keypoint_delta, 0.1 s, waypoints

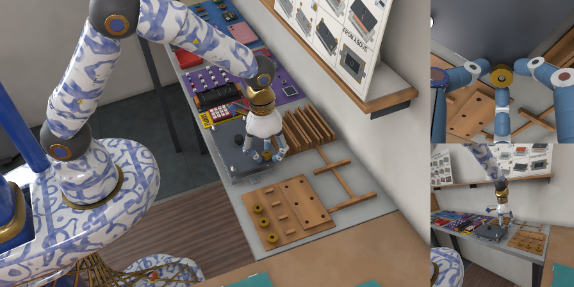R 0 790 788, -1 100 0, 92 1 40, 31, tips 0 -24 146, 20 12 147, -20 12 147. Base. Camera 1695, -12 68 73, 99 17 0

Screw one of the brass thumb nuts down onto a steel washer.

R499500501513499488489499508t500502500i500500499m500500500 B500500500
